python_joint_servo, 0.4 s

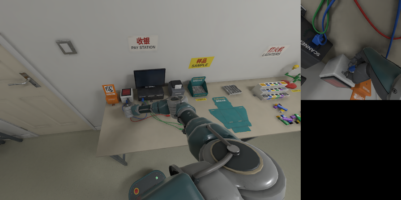R joints 53 25 -91 69 5 -49 -88, 688 -116 864, 99 -11 -8, -7 2 -100, 6, tips 15 30 124, 17 59 124, 6 43 73, -10 40 64, -21 39 58. Torso joints 825. Base. Head -27 51. Camera 121 -39 1541, 56 -28 -78, -45 -89 0
arm.servo_j([0.926, 0.432, -1.589, 1.212, 0.093, -0.861, -1.535])
arm.gripper.move(0.006)
arm.move_thumb(0.015, 0.030, 0.124)
arm.move_index(0.017, 0.059, 0.124)
arm.move_middle(0.006, 0.043, 0.073)
arm.move_ring(-0.010, 0.040, 0.064)
arm.move_little(-0.021, 0.039, 0.058)
torso.move(0.825)
base.move(0.000, 0.000, 0.000)
head.move(-0.471, 0.885)

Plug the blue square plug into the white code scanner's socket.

arm.servo_j([0.919, 0.435, -1.589, 1.237, 0.081, -0.875, -1.526])
arm.gripper.move(0.011)
arm.move_index(0.012, 0.068, 0.125)
arm.move_middle(0.006, 0.043, 0.074)
arm.move_ring(-0.010, 0.040, 0.068)
arm.move_little(-0.021, 0.039, 0.059)
base.move(0.000, 0.000, 0.003)
